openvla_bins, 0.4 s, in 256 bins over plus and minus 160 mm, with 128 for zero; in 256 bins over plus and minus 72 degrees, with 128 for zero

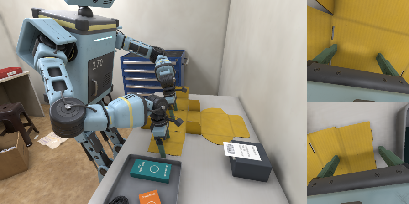R 54 192 748, 20 87 44, -22 48 -85, 110. L 125 68 993, 25 89 38, -24 43 -87, 110. Base. Camera 518, -5 -90 -44

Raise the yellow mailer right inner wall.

128 123 136 128 128 128 255 128 128 128 128 128 128 255 128 128 128
